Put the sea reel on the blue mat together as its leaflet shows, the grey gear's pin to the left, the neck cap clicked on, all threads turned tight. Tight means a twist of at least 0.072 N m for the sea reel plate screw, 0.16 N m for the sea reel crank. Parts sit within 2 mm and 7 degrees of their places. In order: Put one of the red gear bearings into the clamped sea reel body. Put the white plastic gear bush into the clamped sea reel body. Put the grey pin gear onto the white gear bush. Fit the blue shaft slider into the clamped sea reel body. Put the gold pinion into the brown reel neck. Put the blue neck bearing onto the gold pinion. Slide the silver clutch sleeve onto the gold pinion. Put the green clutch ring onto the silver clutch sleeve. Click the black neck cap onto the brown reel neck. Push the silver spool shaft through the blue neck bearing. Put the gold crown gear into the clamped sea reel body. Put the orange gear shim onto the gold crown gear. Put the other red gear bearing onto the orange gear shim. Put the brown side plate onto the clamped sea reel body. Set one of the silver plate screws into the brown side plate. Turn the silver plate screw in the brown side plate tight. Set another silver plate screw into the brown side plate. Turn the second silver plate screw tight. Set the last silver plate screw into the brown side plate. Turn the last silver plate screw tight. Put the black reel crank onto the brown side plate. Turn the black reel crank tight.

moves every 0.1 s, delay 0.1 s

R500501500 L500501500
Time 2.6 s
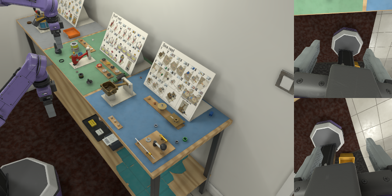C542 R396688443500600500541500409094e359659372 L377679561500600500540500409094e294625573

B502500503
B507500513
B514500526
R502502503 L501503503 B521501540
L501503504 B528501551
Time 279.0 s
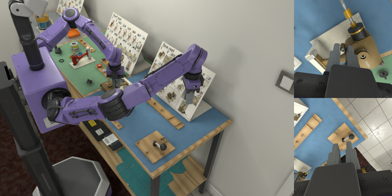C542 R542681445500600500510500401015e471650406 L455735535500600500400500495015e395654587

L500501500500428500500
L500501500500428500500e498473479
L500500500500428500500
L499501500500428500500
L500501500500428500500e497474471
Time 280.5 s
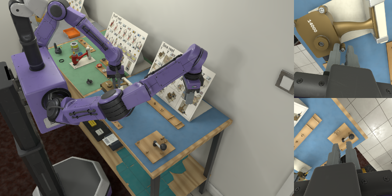C542 R542681445500600500510500401015e471650406 L456735535500600500599500511015e393626548

hold
hold
L499501499500500500484
hold
L500501500
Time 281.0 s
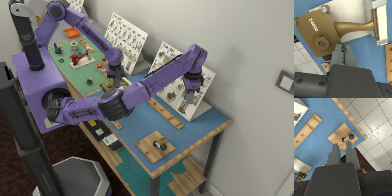C542 R542681446500600500510500401015e471650406 L455735535500600500599500513007e393626548

hold
L500501500500514500500
L500501500500538500500
L500501500500559500500e501508534
L500501500500569501500
L499501500499571501500
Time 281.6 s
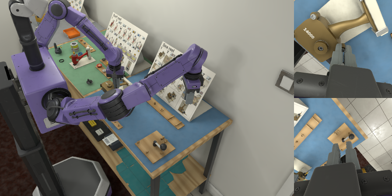C542 R542681445500600500510500401015e471650406 L456735535500600501597500476007e393627553

L499501500499571501500e501519541
L499501500499572500500
L499501500499572500500e500524538
L499501500499572500500
L499501500500571500500e501526531
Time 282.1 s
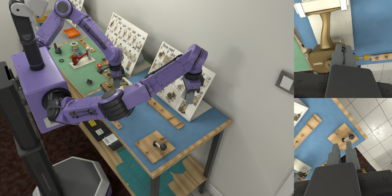C542 R542681445500600500510500401015e471650406 L456735535500600500509500400007e394638574

L499501500500571500500
L499501500500571500500e501528527
L499501501500572500500
L499501501500572500500e501528521
L499501501500565500500
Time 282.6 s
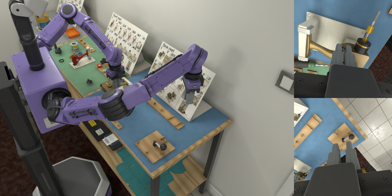C542 R542681445500600500510500401015e471650406 L456735535500600500421500439007e395648583

L499501501500553500500
L499501501500542500500e500516509
L500501501500537500500
L500501501500536500500
L500501501500536500500
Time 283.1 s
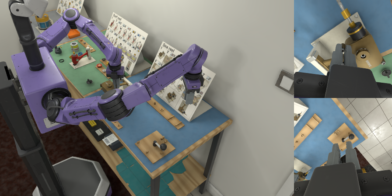C542 R542681445500600500510500401015e471650406 L455735535500600500401500517007e395657589

L500501501500531500500e500511505
L500501500500497500500
L500501500500486500500
hold
hold
